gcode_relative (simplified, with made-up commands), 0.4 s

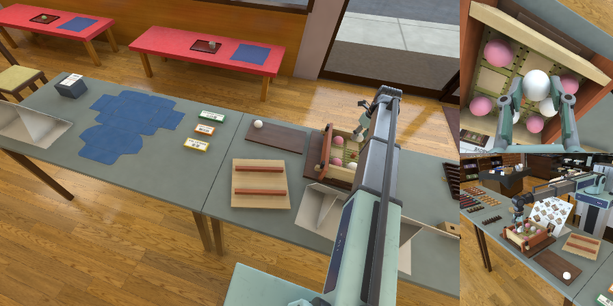R 860 -138 124, 0 0 -100, 49 -87 0, 40. Base. Camera 25 195 886, 57 20 -79, 33 -94 0

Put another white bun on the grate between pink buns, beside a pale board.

G91 G1 X-0.1 Y0.2 Z-37.9 A0.0 B0.0 C0.0 S38.7
